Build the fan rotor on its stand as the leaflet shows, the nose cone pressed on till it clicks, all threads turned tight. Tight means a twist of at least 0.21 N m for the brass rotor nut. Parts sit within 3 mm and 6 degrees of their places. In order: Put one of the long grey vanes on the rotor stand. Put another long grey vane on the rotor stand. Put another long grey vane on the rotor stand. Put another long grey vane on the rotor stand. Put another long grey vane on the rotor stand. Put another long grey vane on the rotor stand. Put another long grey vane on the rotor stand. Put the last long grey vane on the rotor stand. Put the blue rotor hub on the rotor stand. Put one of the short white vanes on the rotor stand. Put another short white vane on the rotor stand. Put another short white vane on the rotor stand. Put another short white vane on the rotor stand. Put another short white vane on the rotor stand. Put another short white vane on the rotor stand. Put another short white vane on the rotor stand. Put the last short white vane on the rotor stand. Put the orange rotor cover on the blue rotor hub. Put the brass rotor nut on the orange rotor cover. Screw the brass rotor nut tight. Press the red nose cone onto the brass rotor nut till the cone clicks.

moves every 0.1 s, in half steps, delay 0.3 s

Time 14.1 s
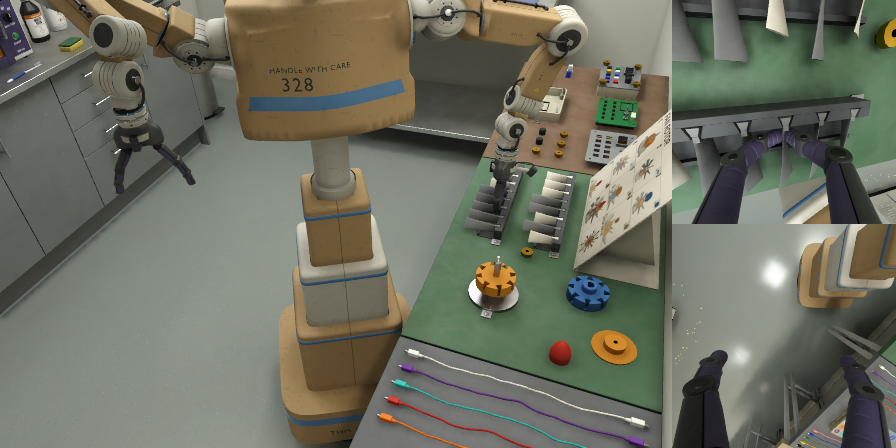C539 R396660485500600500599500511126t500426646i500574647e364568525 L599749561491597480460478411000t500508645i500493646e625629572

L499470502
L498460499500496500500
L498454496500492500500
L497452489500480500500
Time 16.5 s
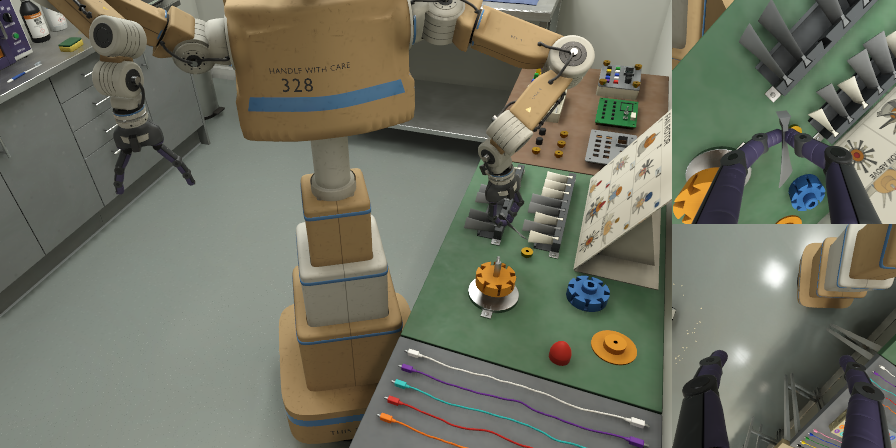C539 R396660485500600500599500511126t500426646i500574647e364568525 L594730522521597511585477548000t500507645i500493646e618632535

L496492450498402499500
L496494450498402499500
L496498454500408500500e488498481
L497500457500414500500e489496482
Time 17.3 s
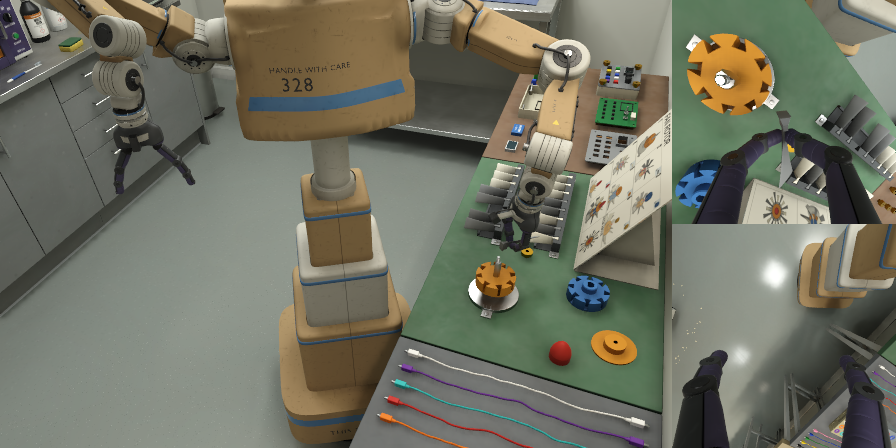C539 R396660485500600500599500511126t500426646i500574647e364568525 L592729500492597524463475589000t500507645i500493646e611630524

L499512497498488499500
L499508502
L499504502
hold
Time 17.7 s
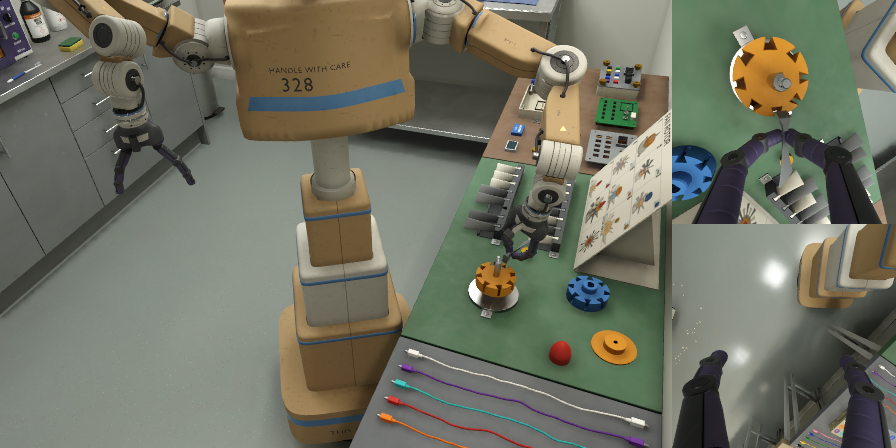C539 R396660485500600500599500511126t500426646i500574647e364568525 L592732495484597520435475572000t500507645i500493646e610633524

hold
hold
hold
hold
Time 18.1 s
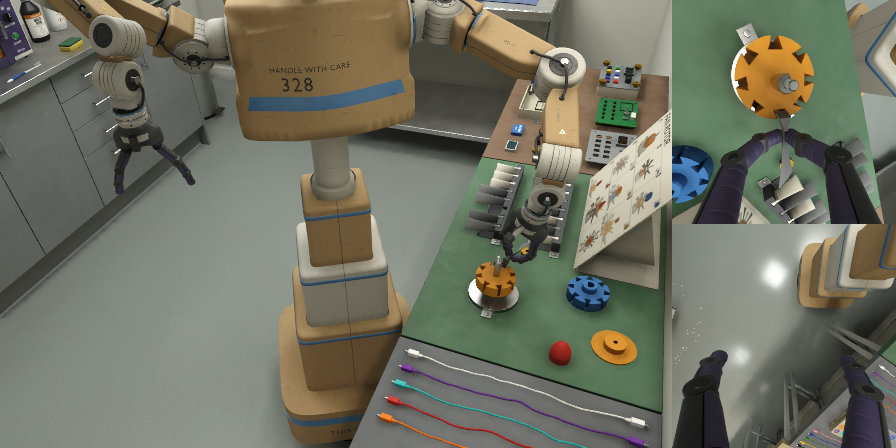C539 R396660485500600500599500511126t500426646i500574647e364568525 L591734495485597519435476572000t500507645i500493646e610633524

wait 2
L501498503498498496500
L501500503
L501504503
L501508503
L498510503
L497508501
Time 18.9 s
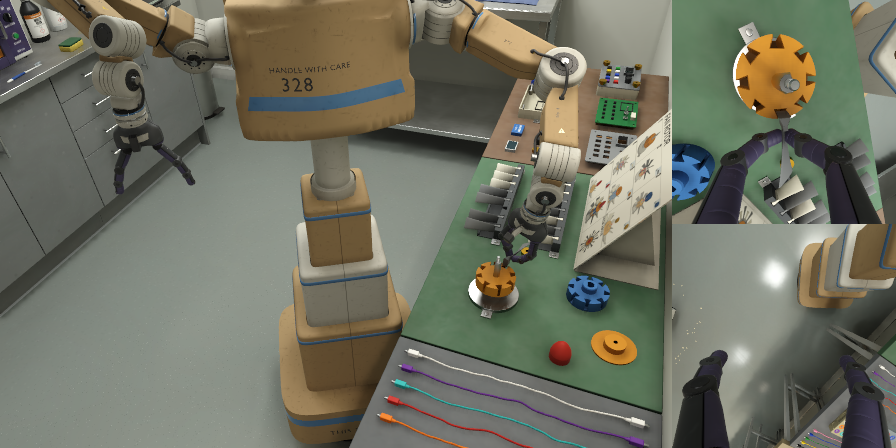C539 R396660485500600500599500511126t500426646i500574647e364568525 L592734495486597518434477571000t500507645i500493646e610634524

L498508499
L497508501
L499508502
L499510502
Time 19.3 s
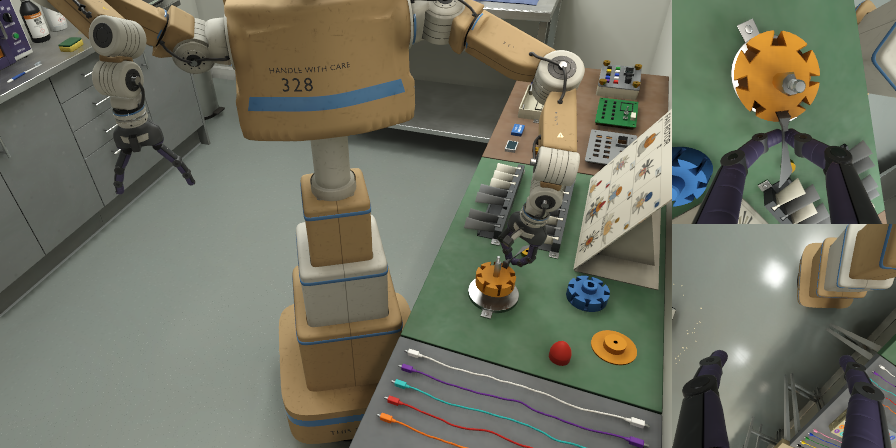C539 R396660485500600500599500511126t500426646i500574647e364568525 L592737495486597518434477571000t500507645i500493646e609635524

L499510502
L499508502
L499508502
hold
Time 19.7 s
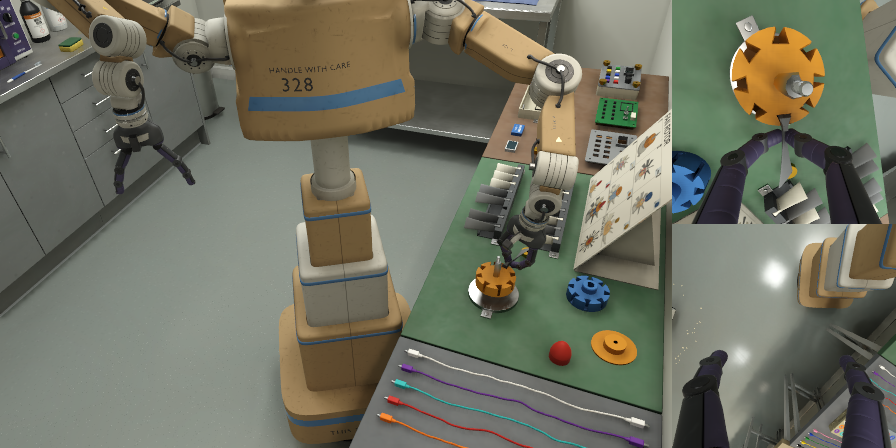C539 R396660485500600500599500511126t500426646i500574647e364568525 L592739495486597518434477571000t500507645i500493646e608637523

hold
hold
Lt500489494i500519490
Lt500499500i500501500
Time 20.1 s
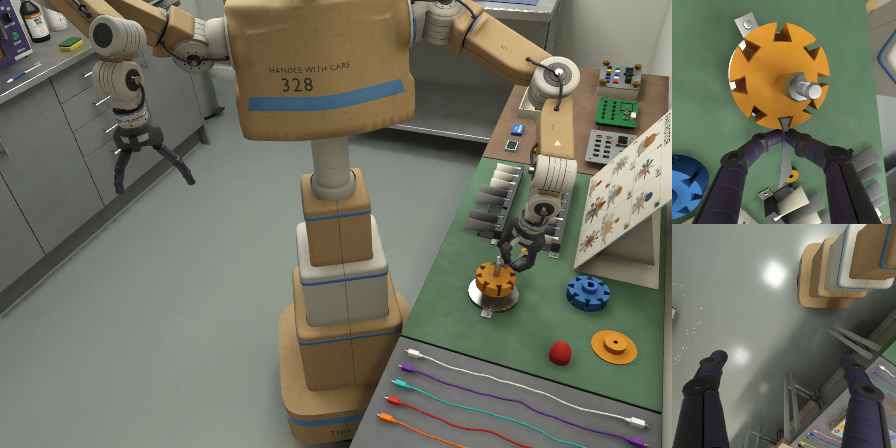C539 R396660485500600500599500511126t500426646i500574647e364568525 L592741495486597518434477571000t500508645i500493646e607638523

Lt500502500i500498500
Lt500504500i500496500
L499498502t500504499i500496499
hold
Lt500502500i500497500
Lt500502501
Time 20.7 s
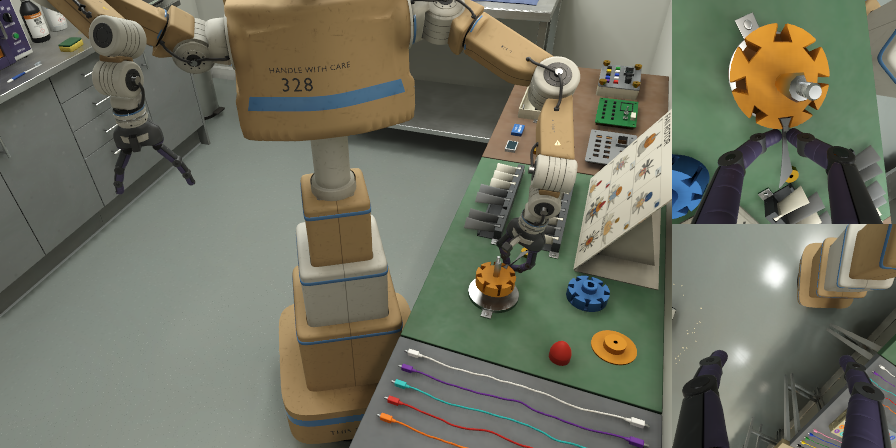C539 R396660485500600500599500511126t500426646i500574647e364568525 L591741494486597518434477571006t500512645i500489646e607638523

L501494503i500498501
L501490503
L500482500
L502472497500502500500t500501500
L503462499500508500500
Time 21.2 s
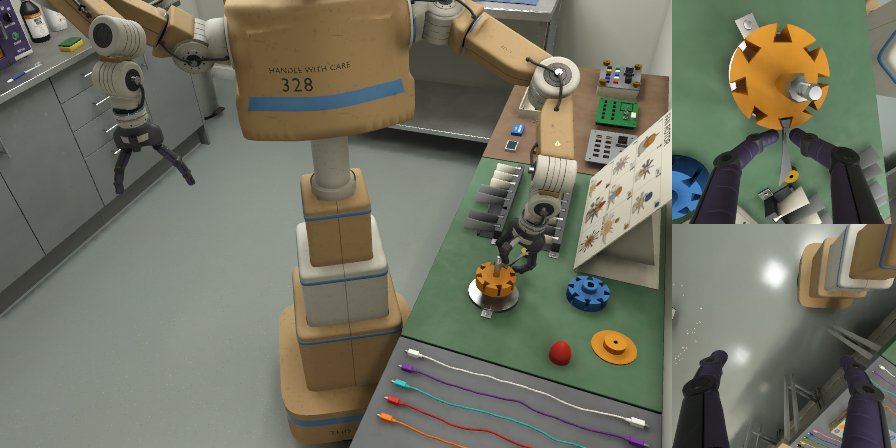C539 R396660485500600500599500511126t500426646i500574647e364568525 L592741495486597518434477571011t500514645i500486646e607638523

L503454506500518500500
L506452515500530500500
L507454525500546500500
L506462538500562500500e513468505
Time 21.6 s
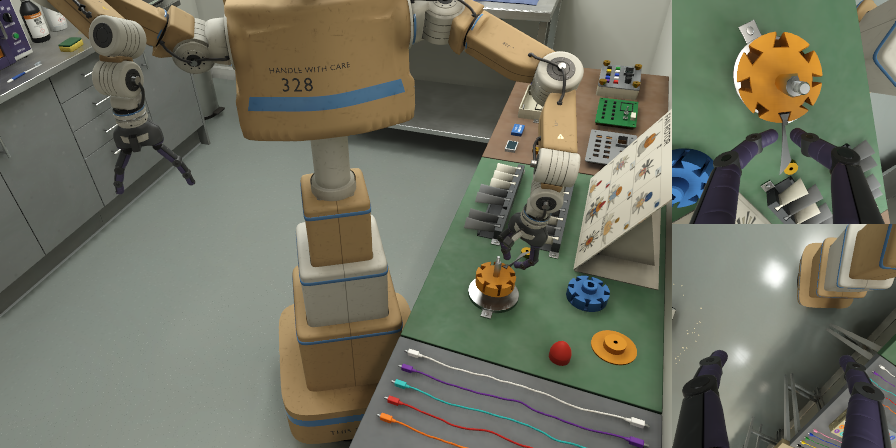C539 R396660485500600500599500511126t500426646i500574647e364568525 L592735494487597518436477573013t500515646i500486647e609635523

L506474550500576500500
L506484559502588501500
L506494563502594501500
L507496564500598500500
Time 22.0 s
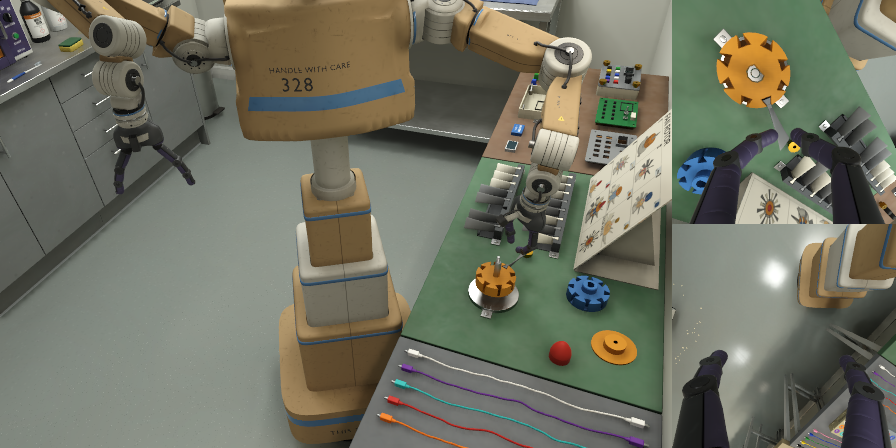C539 R396660485500600500599500511126t500426646i500574647e364567525 L594726500495598521470478593013t500516646i500485647e614626527

L508498567500596500500
L507498568502598501500e516494528
L506498566502596501500e517494530
L507498568500598500500e520496541
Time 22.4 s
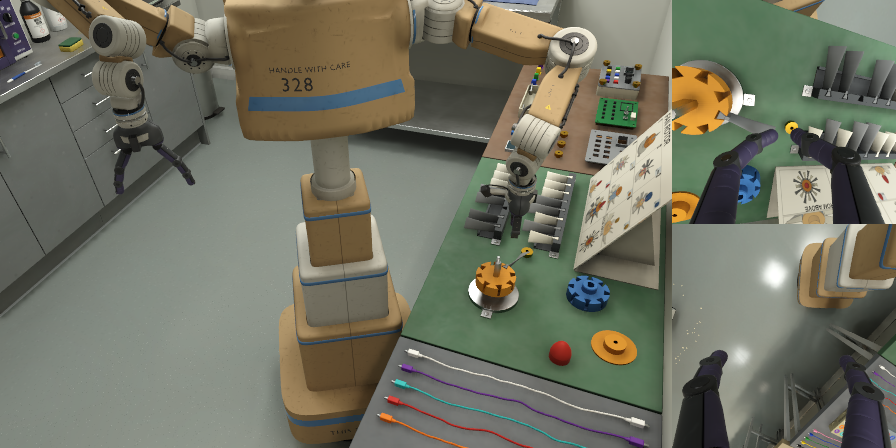C539 R396660485500600500599500511126t500426646i500574647e364568525 L595725512508598520529478593013t500516646i500485647e616625531

L509498569500600500500
L509498569503598499500
L510500568503596499500
L508500562500590500500
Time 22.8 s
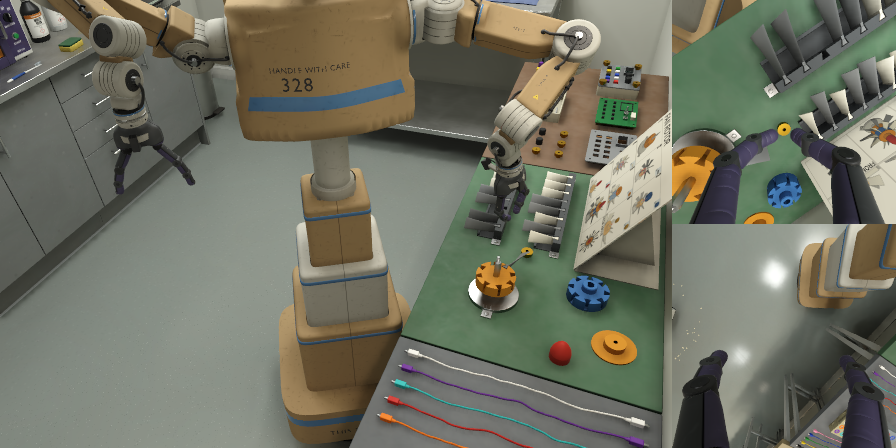C539 R396660485500600500599500511126t500426646i500574647e364568525 L597725527520598507588478542013t500516646i500485647e622624542

L505500556499580502500
L506502550499572502500
L507504545500568500500
L508506546498570499500e495462573
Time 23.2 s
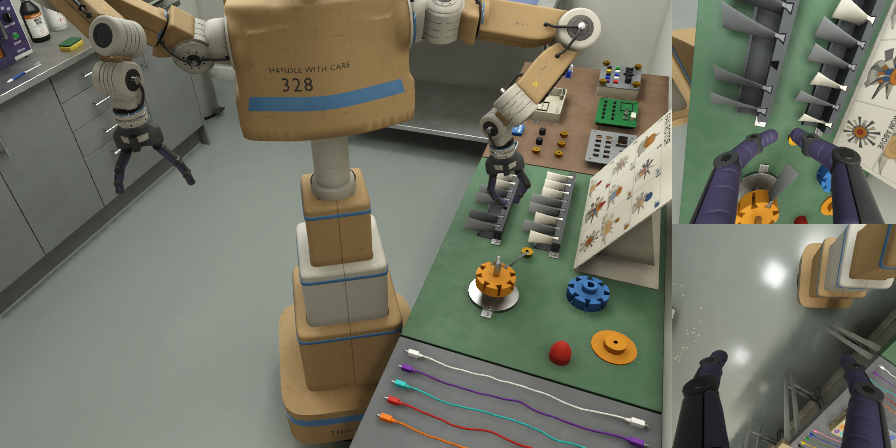C539 R396660485500600500599500511126t500426646i500574647e364568525 L599725541521598494594478476013t500516646i500485647e627622565

L509510544497572501500e496464544
Re501498498 L514514549497582501500e496472519
L512522555497590501500e499488502
L511528561497596501500e501502494
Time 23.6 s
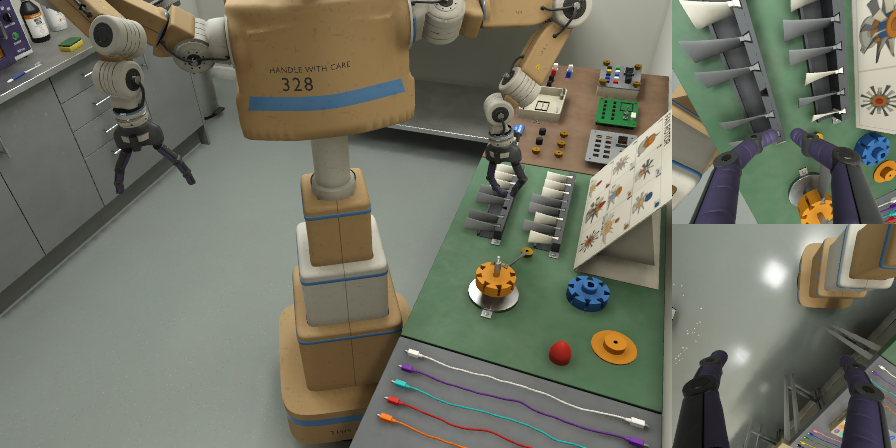C539 R396660485500600500599500511126t500426646i500574647e364567525 L600727551516598485570478432013t500516646i500485647e626614580

Re501498498 L511532561497596501500e502514488
L509534553498584499500
L505534544498572499500
L503534531500554500500
